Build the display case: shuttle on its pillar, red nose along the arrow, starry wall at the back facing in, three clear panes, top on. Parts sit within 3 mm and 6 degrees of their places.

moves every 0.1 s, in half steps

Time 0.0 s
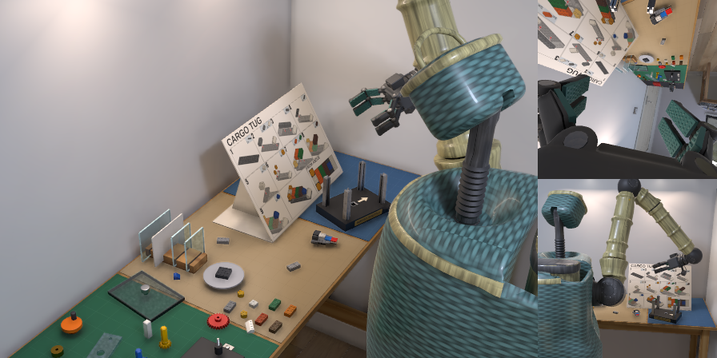C531 R558701657417545468535497406112e569591598

hold
R499496498
R499486498e500486500
R500474500e501472502
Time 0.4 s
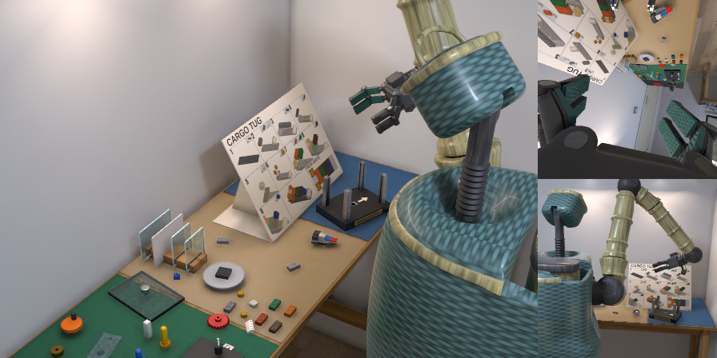C531 R558699657417545467535497406112e569590597

R500462500e501462502
R499452498e501458496
R499446498e501454491
R499452498e501456496
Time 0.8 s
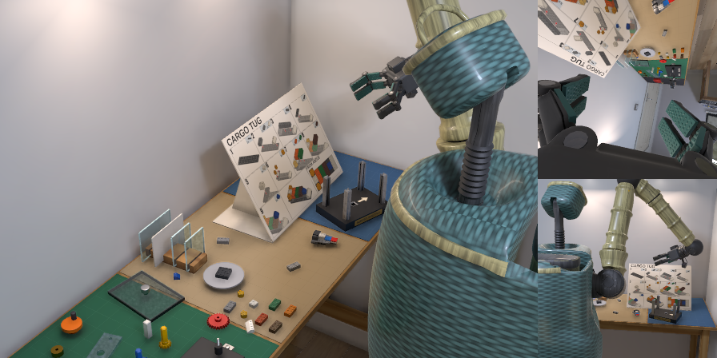C531 R558688657417545468535497406112e569581596

R500458500e500458500
R500460500e500458500
R500458500e500458500
R499456498e500458500
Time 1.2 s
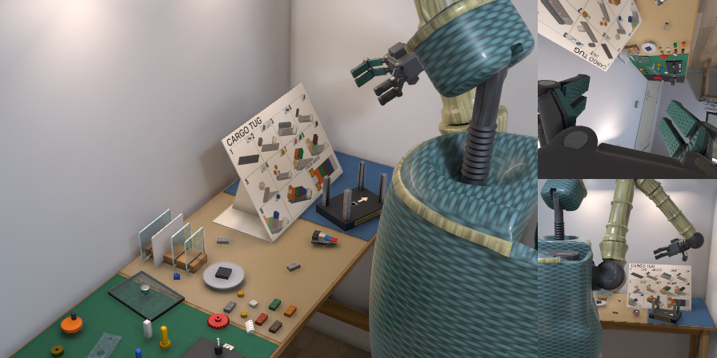C531 R559679657417545468535497406112e569572596

R499458498e500458500
R500460500e501460502
R500458500e500460500
R499460498e501460502
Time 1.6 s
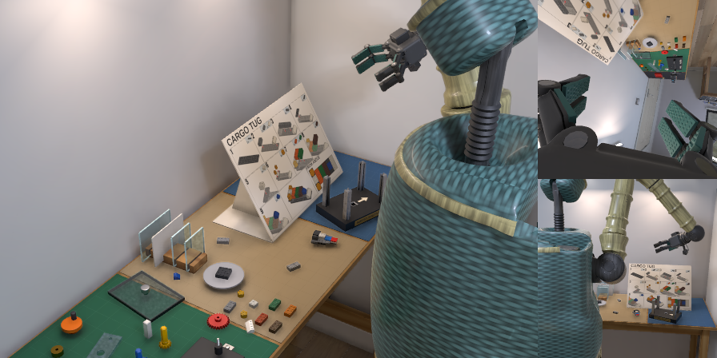C531 R559670657417545467535497406112e569563596

R499460498e500458500
R499460498e501460502
R500464500e499460504
R500474500e498466511
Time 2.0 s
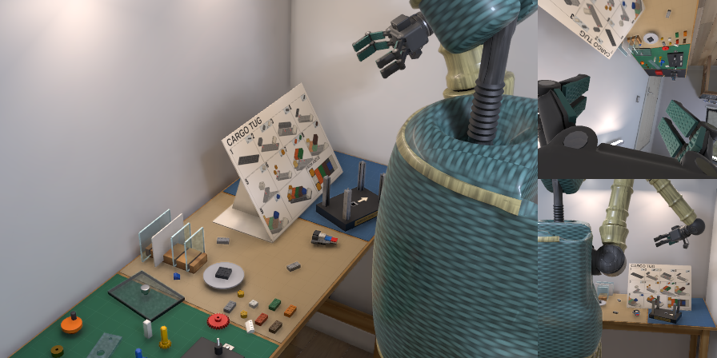C531 R559662657417545468535497406112e569554597

R499486498e497480510
R499496498e499494503
hold
hold
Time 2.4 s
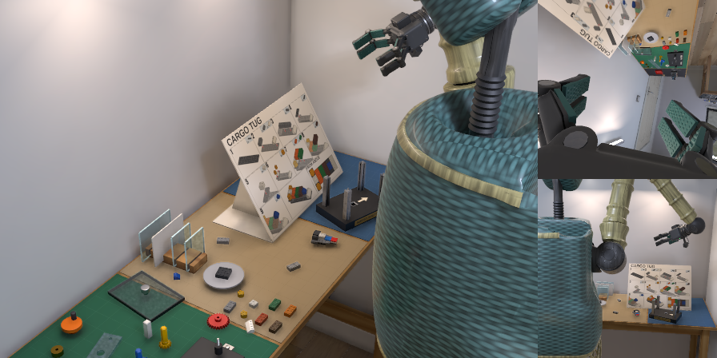C531 R558662657417545467535497406112e568552598

hold
hold
B494500500
B481500500
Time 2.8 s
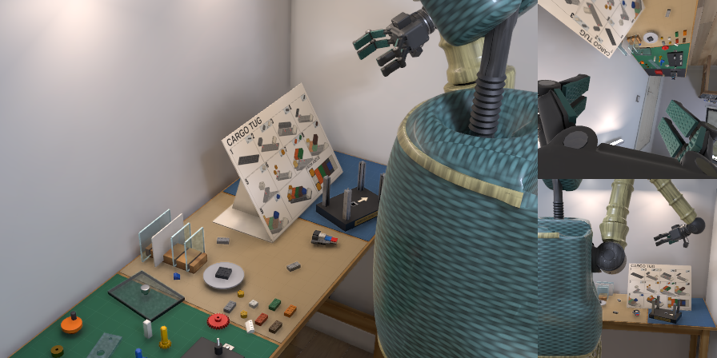C531 R559662656417545467535497406112e569552597

B467500500
B455500500
B448500501
B447500501
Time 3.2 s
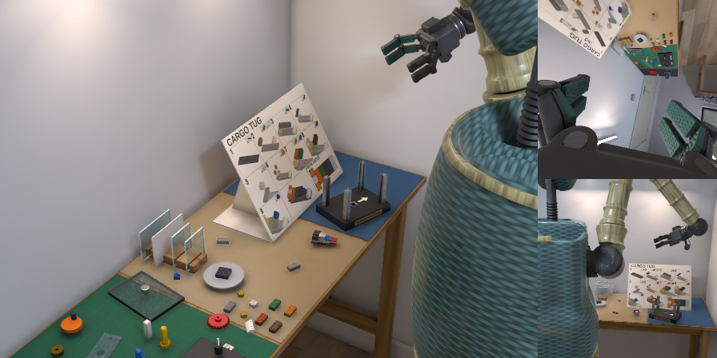C531 R575662647417545467535497406112e584552588

B453500500
B464500500
B479500500
hold
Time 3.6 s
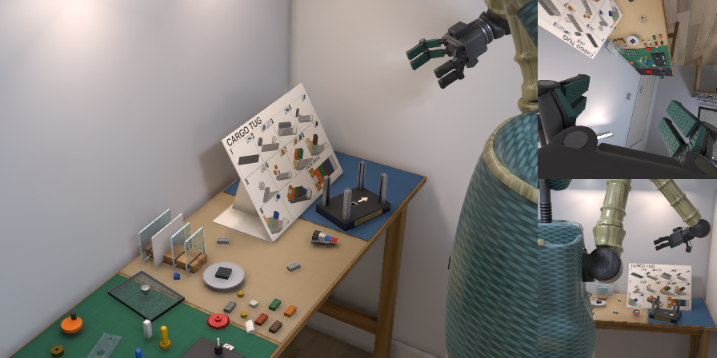C531 R588661638417545468535497406112e597552580

hold
hold
hold
hold
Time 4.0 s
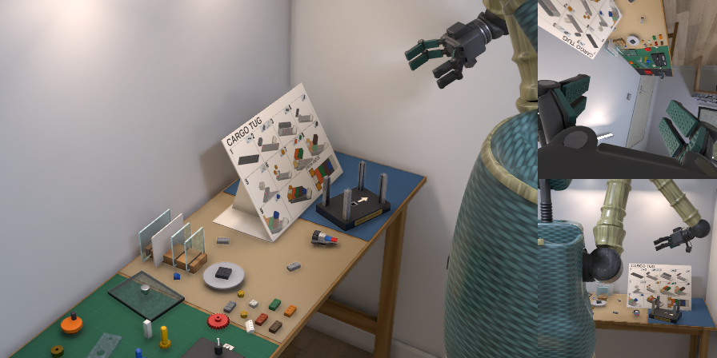C531 R588662638417545467535497406112e598552579

hold
hold
hold
hold
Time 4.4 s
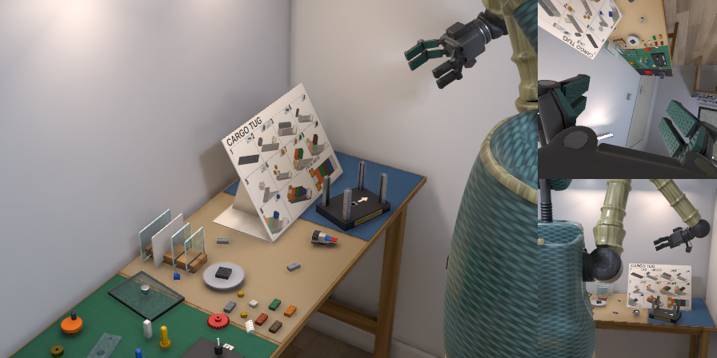C531 R588662639417545467535497406112e598552579

hold
R497500499
R494504500502498499500
R490512502505496496500
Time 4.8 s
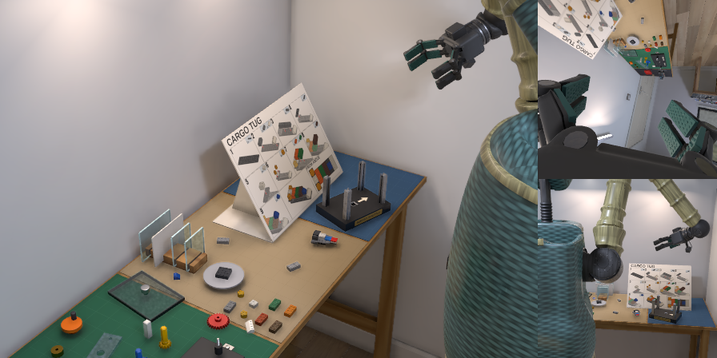C531 R587662639417545467536498407112e597552580

R482520504507496495500e491504503
R472528506511494494500e491504503
R467536508514490493500e484508504
R458542509517486489500e478510504
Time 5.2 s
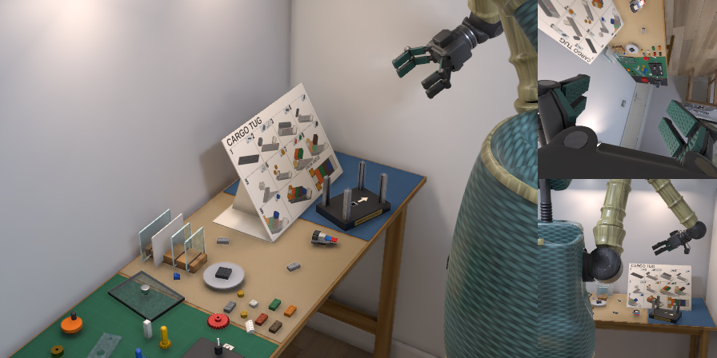C531 R581669640422552466542504409112e595553581

R450550509519484489500e474512503
R443558508524482489500e472514504
R439566507526480489500e467516503
R432570505529478487500e463518505
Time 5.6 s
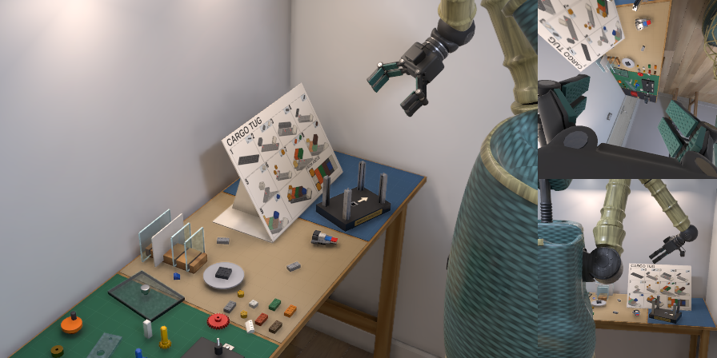C531 R568682642432564466555515418112e589556582

R423576504532476488500e461520503
R417582500534472488500e459522504
R411584496534470488500e456524503
R407586489535468490500e456526503
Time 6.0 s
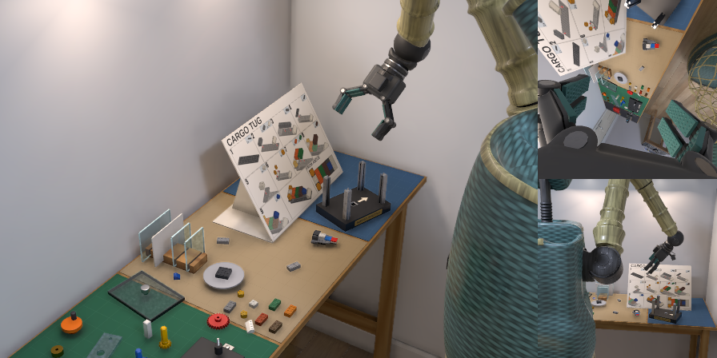C531 R552698642443576469571527435112e580561584

R402590482537464491500e456528503
R396590476538462493500e454530502
R393588468538462495500e453532500
R390586459538460495500e453532500
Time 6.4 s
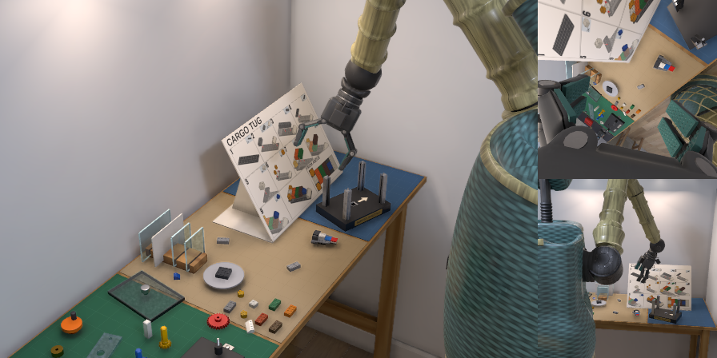C531 R526719636456587478588537470112e570568585

R387582447537460497500e455532499
R385578440537460497500e456534501
R386572431536460500500e458536500
R385564422537458502500e460536500
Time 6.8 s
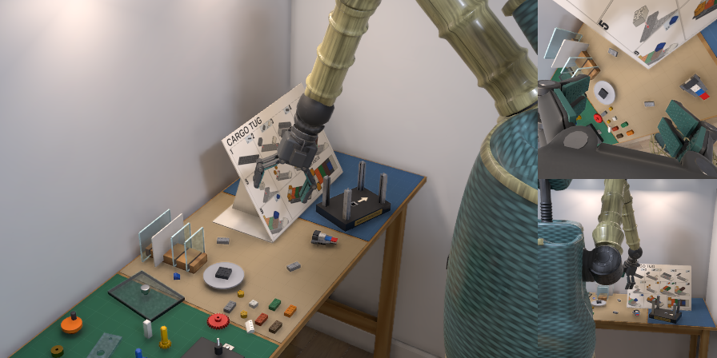C531 R501736623463592490592538508112e559576584

R386556414535458502500e461536499
R385544405535460502500e464534500
R389536400533460503500e467534501
R394526396532462506500e469534503
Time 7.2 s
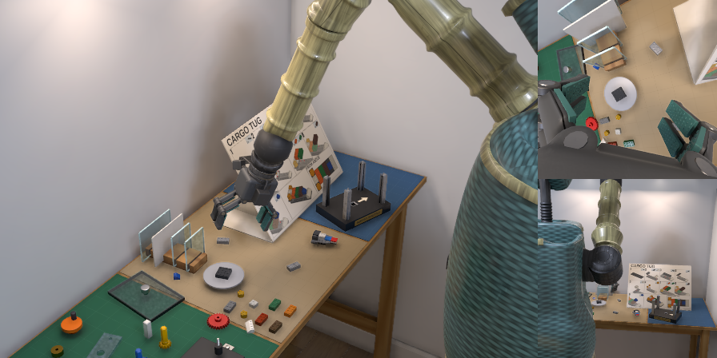C531 R477745602463593503584532544112e549584582

R401518391530464506500e472534506
R411510390529466502500e477534513
R415498393527468503500e478534516
R430498394524472502500e479534512
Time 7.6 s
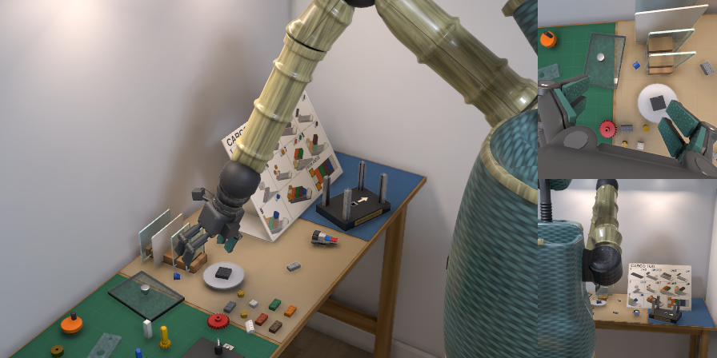C531 R459747579460591513569521569112e542591579

R437490397520476503500e479532507
R448488402518478502500e478530499
R455484410517480500500e480526497
R463484415515482499500e480526497
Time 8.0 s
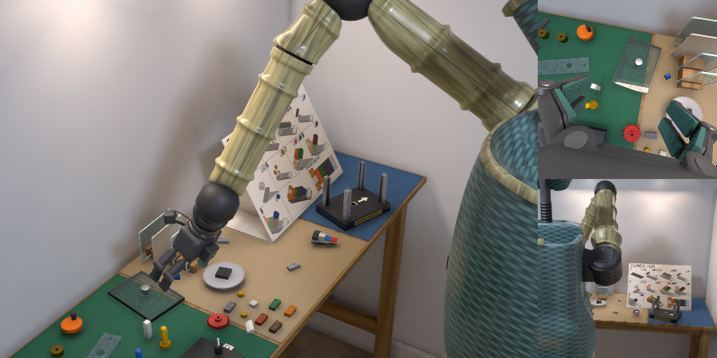C531 R448744558457588519558511581112e538597579

R471484425513484500500e483522495
R477484436512486498500e485520495
R482484445510488498500e488516496
R487484452506492500500e490512497
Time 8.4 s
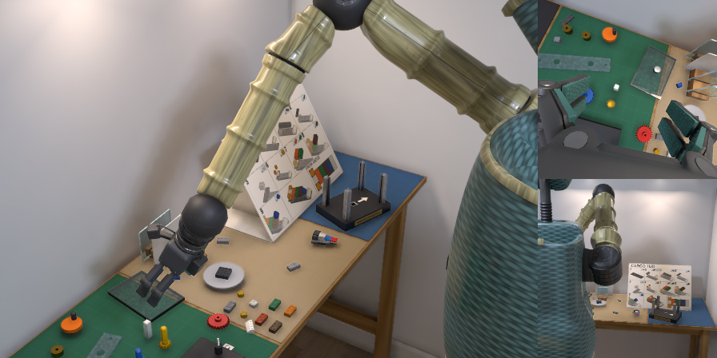C531 R443740545456587523550503587112e534602578

R491488463504494501500e492510496
R493490475504494499500e495508498
R496494484e497504499
R499498492e497502499
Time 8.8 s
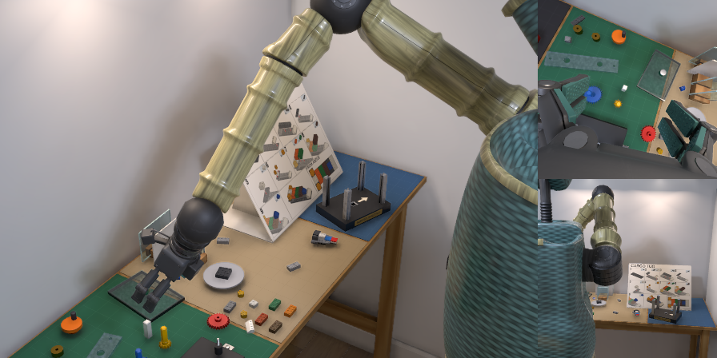C531 R442739540456587523547500588112e533603577

Re498502501
hold
hold
R494508502500500500460
R488520507500498500460
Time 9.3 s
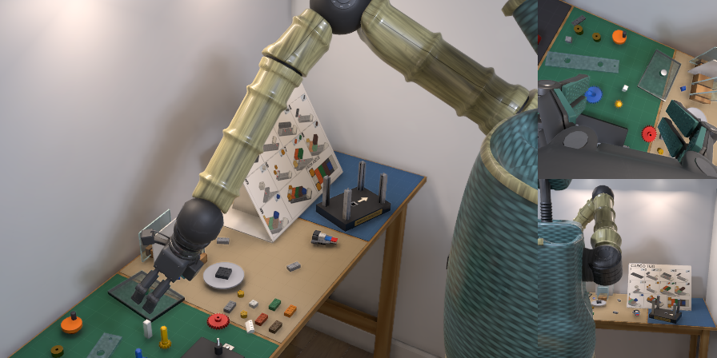C531 R442739540456587523547500588112e533604577

R477538513501498502460
R468552518501496502460
R464558519501496502460
R464556519501496502468
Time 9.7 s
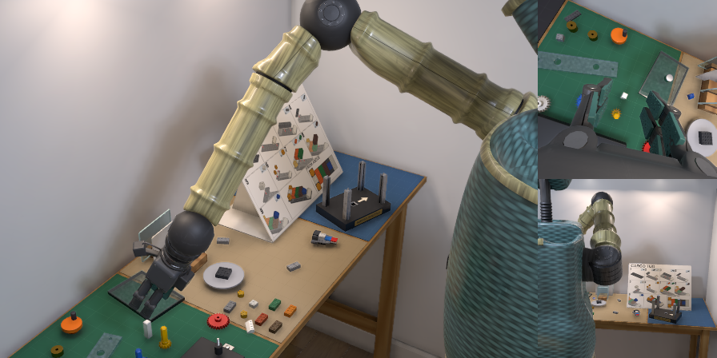C531 R435749544455587522545500589048e528613578

R473542514
R484526510
R494510502
R498502501
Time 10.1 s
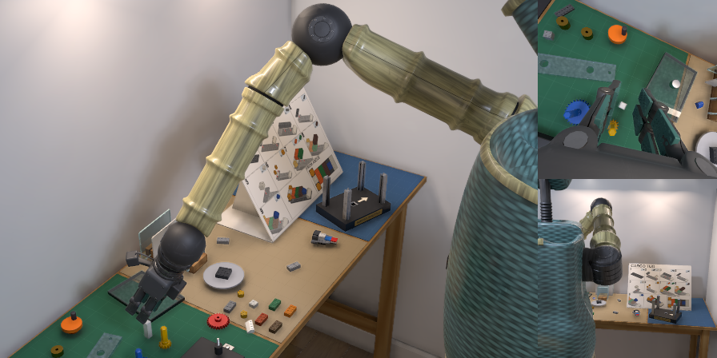C531 R431756546455586522544500590032e525619578

hold
R500500500
hold
R499506498
R496516501501502502500
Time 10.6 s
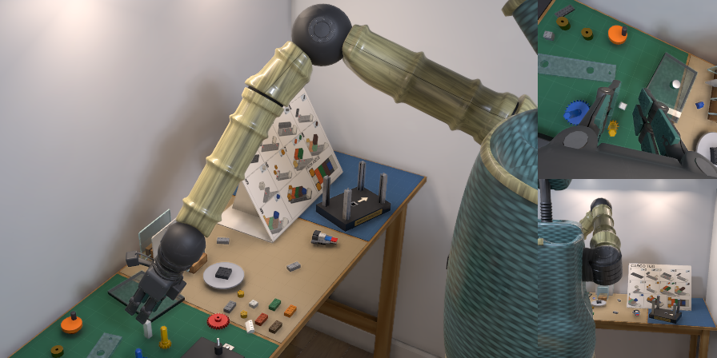C531 R431756546454586522544500590032e525620578

R494528502501504502500
R494536502500506500500
R496536501
R498532501500502500500
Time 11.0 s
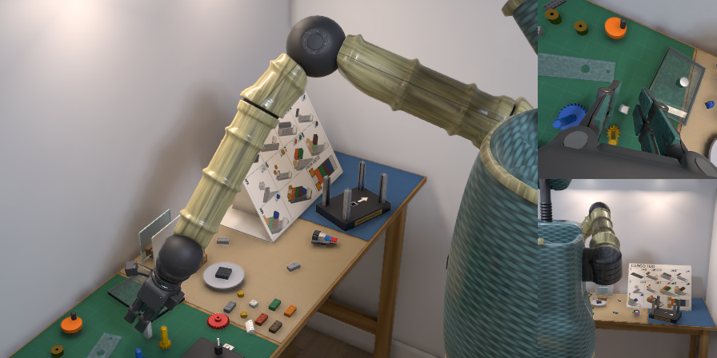C531 R430763546455586524547500588032e522625577

R500524500
R502516499
R502508499
hold
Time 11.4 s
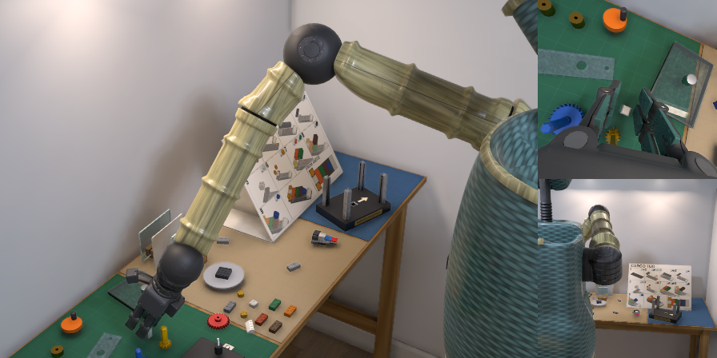C531 R430767547455586524547500588032e521628576

hold
R500500500500500500474
hold
hold
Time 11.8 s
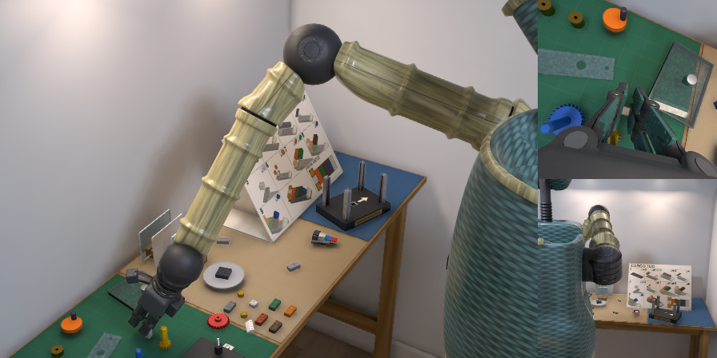C531 R430767547455586524547500588012e521628576

hold
hold
hold
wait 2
R499492498
